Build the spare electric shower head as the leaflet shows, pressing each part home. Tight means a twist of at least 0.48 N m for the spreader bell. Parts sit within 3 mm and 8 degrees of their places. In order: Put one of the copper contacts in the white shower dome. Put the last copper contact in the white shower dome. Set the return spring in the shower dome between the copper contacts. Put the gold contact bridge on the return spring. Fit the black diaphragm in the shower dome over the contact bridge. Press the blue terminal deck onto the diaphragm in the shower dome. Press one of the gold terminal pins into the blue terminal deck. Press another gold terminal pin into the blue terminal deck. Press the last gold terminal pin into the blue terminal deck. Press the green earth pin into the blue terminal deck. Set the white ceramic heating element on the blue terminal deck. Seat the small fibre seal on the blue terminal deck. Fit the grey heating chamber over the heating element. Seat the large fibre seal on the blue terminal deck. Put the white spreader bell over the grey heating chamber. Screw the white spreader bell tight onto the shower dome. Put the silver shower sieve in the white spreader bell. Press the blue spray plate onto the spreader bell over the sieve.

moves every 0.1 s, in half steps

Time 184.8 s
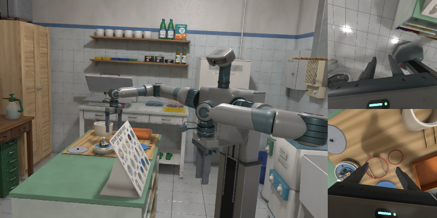C510 R420633738500600500562500579103e498558769 L540611495500600500472500596044e619548464

R525576618500542500500
R518582589500532500500
R514578559502522501500
R507554529502512501500
R505526512
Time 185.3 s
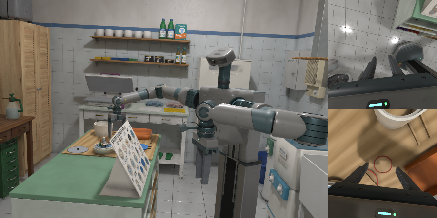C510 R423648753500600500576500565103e503560772 L540611495500600500472500596044e619548464

R503506504
hold
hold
hold
R503518499500500500495
R504534500
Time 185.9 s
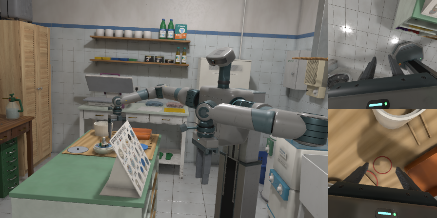C510 R423649753500600500576500565103e503560772 L540611495500600500472500596044e619548464

R504542500
R503536499
R503522499
hold
hold
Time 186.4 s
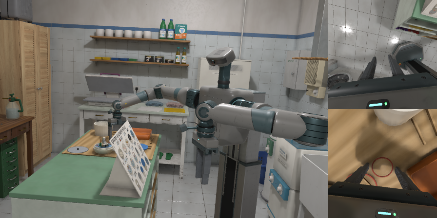C510 R423656753500600500576500565098e502561771 L540611495500600500472500596044e619548464

R504500500500500500472
hold
R502502501
hold
hold
hold
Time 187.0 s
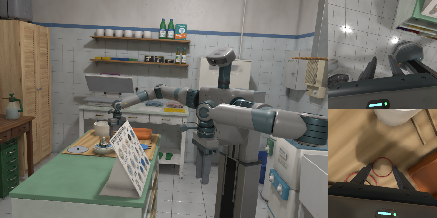C510 R423656753500600500576500565081e502561771 L540611495500600500472500596044e619548464

R502470501
R501436498
R499404481
R495392459500502500500
R490402426
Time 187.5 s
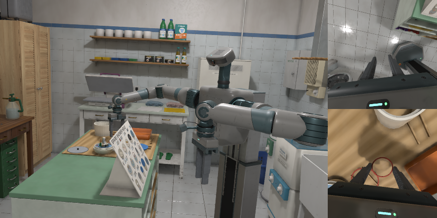C510 R423644751500600500576501565081e504560773 L540610496500600500472500596044e619548464

R482418398
R479436378
R478446368501502498500
R478454363
R477460361500502500500e425478446 Le500500500
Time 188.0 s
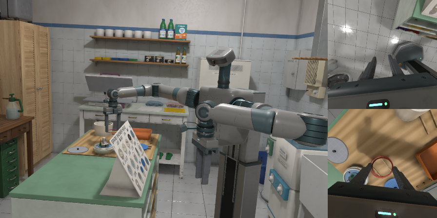C510 R418630727500600501577499564081e493557766 L540611495500600500472500596044e619548464

R478462359
R478464359499502502500
R477472361
R479486366
R483508391498502499500
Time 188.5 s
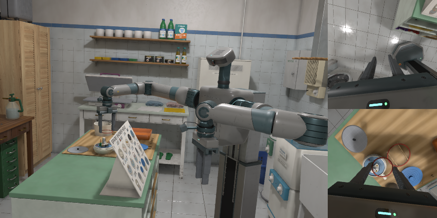C510 R413624699500600501578500563081e478553754 L540611495500600500472500596044e619548464

R489526424
R495528459
hold
hold
hold
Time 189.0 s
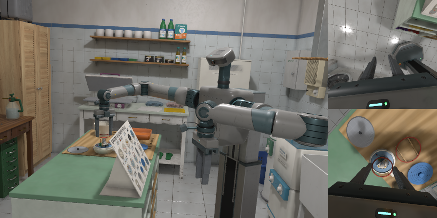C510 R411629689500600500578500562081e473554748 L540611495500600500472500596044e619548464

hold
hold
R502522501504500502500
R502546501504498505500e493506492
R503566499508498506500
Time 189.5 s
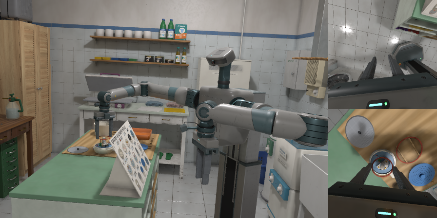C510 R411633689499600502578500563081e472554747 L540611495500600500472500596044e619548464

R504572497510498510500
R505562498510500507500
R505546498508500506500
R502526501
R501514503
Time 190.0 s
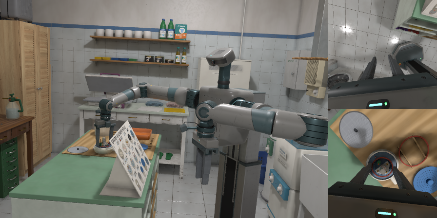C510 R411644689495600507578500563081e471557746 L540611495500600500472500596044e619548464

R497506505
R497504505
R500504504498500499500
R501504503496500498500
R502506501491500495500
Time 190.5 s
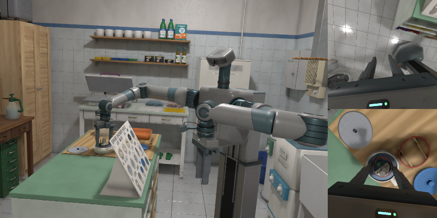C510 R411645689495600506578500563081e471557746 L540611495500600500472500596044e619548464

R503506499487500491500
R503504499489500492500
R503502499
R503500499496500498500
R503498499
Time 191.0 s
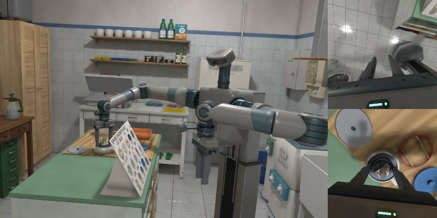C510 R411646689500600500578500563081e471558746 L540611495500600500472500596044e619548464

hold
hold
R502500501
R502502501500500500510
R502502501500500500505
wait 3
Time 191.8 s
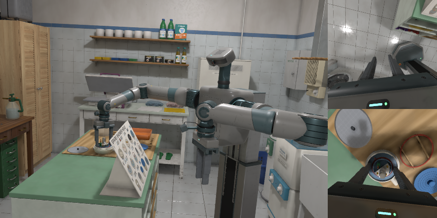C510 R411646689500600500578500563085e471558746 L540611495500600500472500596044e619548464

hold
R502470501
R502438501
R502406501
R504394500e506466506
R513400498
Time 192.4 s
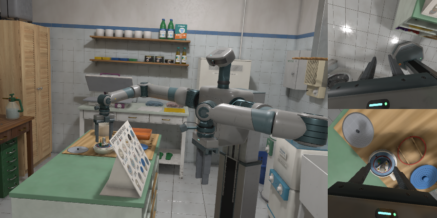C510 R411635689500600500578500563086e473555748 L540611495500600500472500596044e619548464

R525416495500496500522
R558444490501492498500
R591472487501486498500
R617496481501482498500
R631512479500478500500
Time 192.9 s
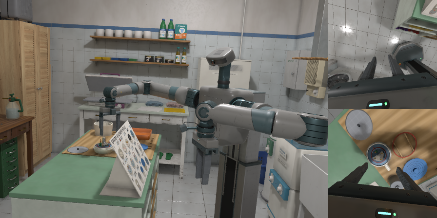C510 R423624687500600500574500568108e477553753 L540611495500600500472500596044e619548464

R637520478500476500500
R639524477499476497500
R637526478499476497500
R632530478499478497500
R614534482499482497500
